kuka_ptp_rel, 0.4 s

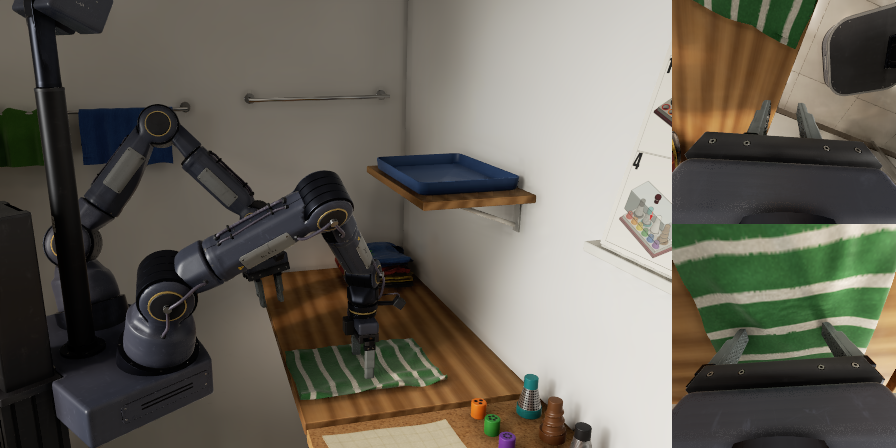R joints 31 50 21 93 -53 46 56, 492 -315 14, 0 0 -100, -55 -84 0, 108. L joints -35 50 -2 98 -25 38 -55, 440 -52 113, 11 -7 -99, -94 30 -13, 37. Torso joints 587. Base. Camera -507 -1202 729, 69 67 -27, 69 -72 -1

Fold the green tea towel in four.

R: PTP_REL {A1 0.29, A2 0.68, A3 0.24, A4 -1.98, A5 0.59, A6 0.92, A7 -1.50}
